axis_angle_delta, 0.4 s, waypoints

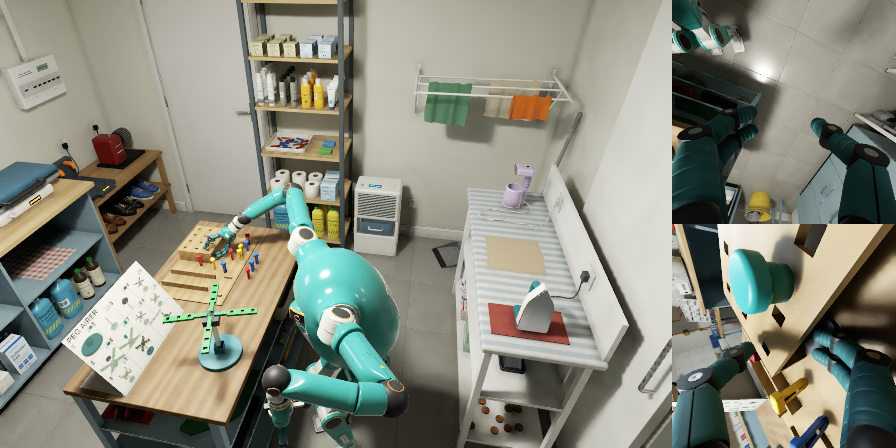R 450 -639 879, 78 8 -63, -62 -7 -78, 65, tips 0 -42 146, 12 40 147, -12 40 147. L 295 466 1041, 1 1 -100, 16 99 1, 59, tips 0 39 145, 12 -37 146, -12 -37 146. Base. Camera 322 1119 2201, -23 -78 -58, -96 29 -2

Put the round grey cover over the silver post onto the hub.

right position: -2.9 -1.3 -0.3; rotation: 0.25 0.95 0.18 0.1; gripper: 7.2; thumb: 0.0 0.0 0.0; index: 0.0 0.8 0.0; middle: 0.0 0.8 0.0
left position: 0.0 -0.1 0.0; gripper: 6.0; thumb: 0.0 0.0 0.0; index: 0.0 0.0 0.0; middle: 0.0 0.0 0.0
base: 0.0 0.0 0.0
